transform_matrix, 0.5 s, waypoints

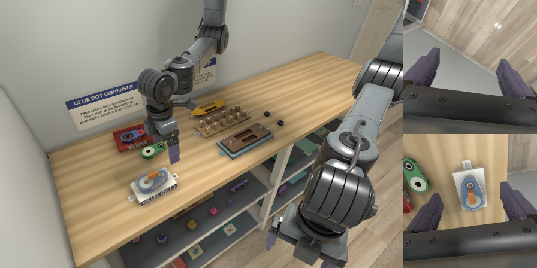R 383 -223 153, 0 0 -100, 43 90 0, 94. L 498 182 153, 0 0 -100, 0 100 0, 94. Base. Camera 749 116 635, -65 -38 -66, -50 86 -1
right matrix: -0.905 0.426 0.003 0.383 0.426 0.905 0.000 -0.223 -0.003 0.001 -1.000 0.153; gripper: 0.094
left matrix: -1.000 0.000 -0.001 0.498 0.000 1.000 0.000 0.182 0.001 0.000 -1.000 0.153; gripper: 0.094
base: 0.000 0.000 0.000

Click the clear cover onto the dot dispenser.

right matrix: -0.904 0.428 0.002 0.379 0.428 0.904 0.002 -0.220 -0.001 0.002 -1.000 0.148
left matrix: -1.000 0.000 0.000 0.499 0.000 1.000 0.000 0.182 0.000 0.000 -1.000 0.153
